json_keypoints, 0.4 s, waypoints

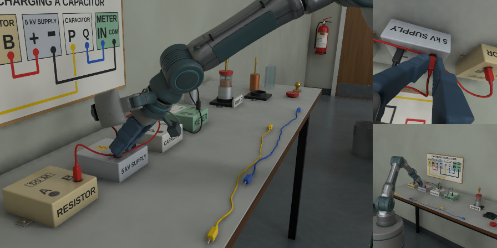R 615 479 925, 58 24 -78, -31 95 7, 12. Base. Camera -41 943 1237, 66 -69 -31, -72 -69 1
{"arm": {"points": [545.5, 449.7, 1018.3, 620.0, 463.9, 924.0, 610.3, 493.8, 926.1]}, "base": [0.0, 0.0, 0.000]}

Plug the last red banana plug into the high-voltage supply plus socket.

{"arm": {"points": [545.2, 449.7, 1012.8, 618.1, 469.5, 919.0, 612.0, 488.5, 920.4]}, "base": [-0.1, -0.1, 0.000]}
